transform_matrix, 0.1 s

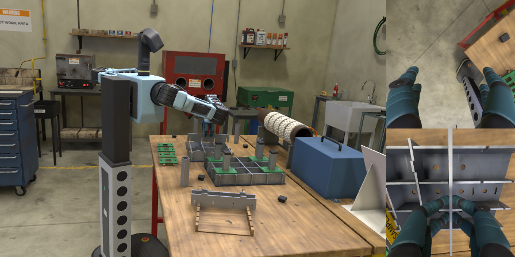R 478 -41 115, 2 2 -100, 49 87 3, 0, tips 19 -7 130, 19 7 131, -19 7 131, -19 -7 131. L 273 509 232, 0 0 -100, 41 -91 0, 112, tips 19 66 131, 19 -66 131, -19 -66 131, -19 66 131. Base. Camera -640 -1457 619, 56 79 -25, 82 -56 6
right matrix: -0.870 0.493 0.017 0.478 0.494 0.869 0.021 -0.041 -0.005 0.027 -1.000 0.115; gripper: 0.000; thumb: 0.019 -0.007 0.130; index: 0.019 0.007 0.131; middle: -0.019 0.007 0.131; ring: -0.019 -0.007 0.131
left matrix: 0.914 0.406 -0.002 0.273 0.406 -0.914 -0.001 0.509 -0.002 0.000 -1.000 0.232; gripper: 0.112; thumb: 0.019 0.066 0.131; index: 0.019 -0.066 0.131; middle: -0.019 -0.066 0.131; ring: -0.019 0.066 0.131
base: 0.000 0.000 0.000

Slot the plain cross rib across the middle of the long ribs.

right matrix: -0.870 0.493 0.018 0.478 0.494 0.869 0.021 -0.042 -0.005 0.027 -1.000 0.107; thumb: 0.019 0.017 0.115; index: 0.019 -0.030 0.100; middle: -0.019 -0.030 0.101; ring: -0.019 0.030 0.101
left matrix: 0.914 0.406 -0.002 0.272 0.406 -0.914 -0.001 0.509 -0.002 0.000 -1.000 0.232
